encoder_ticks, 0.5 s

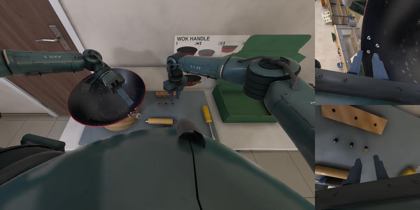R joints 83 -2 -110 54 -81 81 13, 499 3 871, -15 -12 -98, 67 -74 -1, 29. L joints 90 65 -111 105 -33 69 159, 338 178 997, -40 -75 -53, 40 38 -84, 24. Torso joints 446. Base. Head 12 55. Camera 100 15 1363, 56 12 -82, 21 -98 0
2989,2020,802,2658,1125,2965,2197,29,3068,2790,788,3244,1668,2834,3854,24,446,0,0,2048,2185,2675

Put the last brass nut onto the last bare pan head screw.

2971,2014,796,2642,1119,2952,2194,17,3068,2790,789,3243,1668,2834,3853,24,446,0,0,2048,2185,2674
